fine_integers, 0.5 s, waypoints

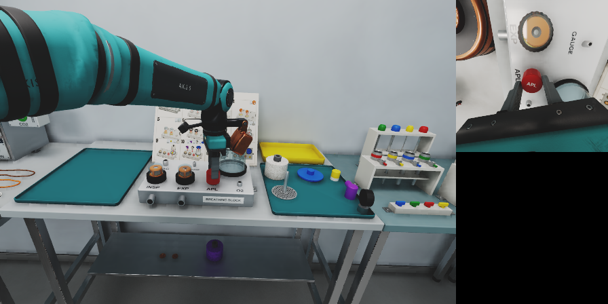R 518 -396 94, 0 0 -100, 100 -7 0, 41. Camera -76 -241 436, 86 -29 -41, -30 -95 4
51763,-39617,9434,22928,21460,-20,4087

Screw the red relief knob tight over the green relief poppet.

51835,-39561,9372,31199,3757,-44,3487
